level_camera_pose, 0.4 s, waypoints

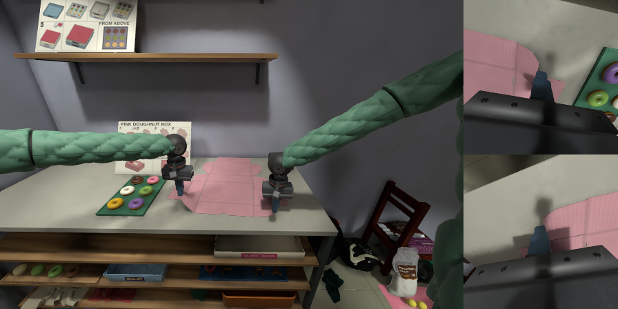R 176 496 545, 1 100 0, -100 1 9, 0. L -211 442 582, -1 100 0, -100 -1 8, 0. Base. Camera 508, 0 42 91, 100 0 0
R544624386501600500400501509000 L447611395499600500400499508000 B500500500

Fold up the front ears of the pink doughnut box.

R544625387500600500400500509000 L460611394500600500400500509000
